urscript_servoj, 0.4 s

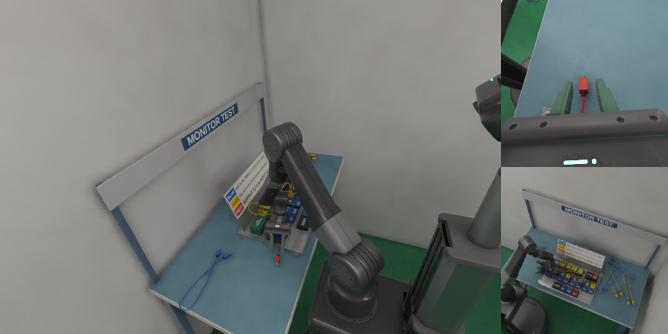R joints 29 51 97 33 65 25, 370 -110 56, -14 64 -76, 98 22 0, 35. Torso joints 509. Base. Camera 67 501 920, 44 -73 -52, -89 -45 -13
servoj([0.5066, 0.8967, 1.6961, 0.5707, 1.1363, 0.4398])
rq_move(174)
set_torso([0.509])
set_base([0.000, 0.000, 0.0000])

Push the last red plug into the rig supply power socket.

servoj([0.5088, 0.9496, 1.7087, 0.6106, 1.0814, 0.4183])
